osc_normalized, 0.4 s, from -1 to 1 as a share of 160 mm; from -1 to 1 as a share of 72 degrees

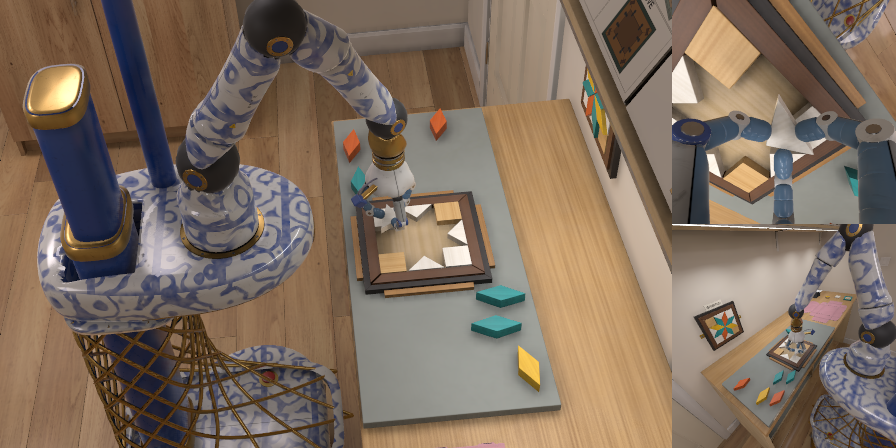R 382 34 870, 1 0 -100, -27 96 0, 24, tips 0 -21 132, 17 10 133, -17 9 132. Base. Camera 283 -1316 2230, 0 70 -71, 100 -6 -7

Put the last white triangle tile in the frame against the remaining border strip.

[-0.088, -0.135, -0.070, 0.002, 0.001, 0.160, 0.86, 0.000, 0.000, 0.000, 0.000, 0.000, 0.000, 0.000, 0.000, 0.000, 0.000, 0.000, 0.000]
